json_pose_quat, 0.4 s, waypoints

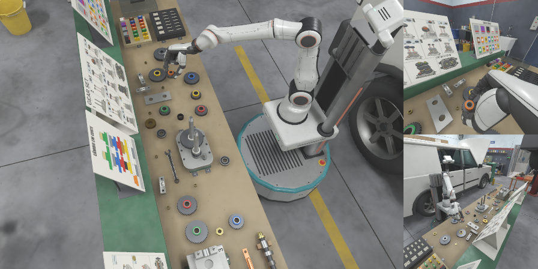R 665 -266 912, 41 25 -88, 53 -85 1, 20, tips 21 38 176, 21 96 178, 9 64 89, -14 61 79, -31 60 72. Base. Camera 825 801 2060, -15 -50 -85, -96 28 1
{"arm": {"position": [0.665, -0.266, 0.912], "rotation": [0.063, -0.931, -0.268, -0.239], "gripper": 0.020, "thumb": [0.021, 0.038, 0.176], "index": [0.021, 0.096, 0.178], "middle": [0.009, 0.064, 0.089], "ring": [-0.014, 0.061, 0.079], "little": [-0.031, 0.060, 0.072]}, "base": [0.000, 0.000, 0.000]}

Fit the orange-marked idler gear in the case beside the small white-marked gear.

{"arm": {"position": [0.606, -0.114, 0.932], "rotation": [0.024, -0.965, -0.104, -0.237], "gripper": 0.005, "thumb": [0.023, 0.054, 0.172], "index": [0.023, 0.080, 0.174], "ring": [-0.015, 0.060, 0.079], "little": [-0.030, 0.059, 0.072]}}
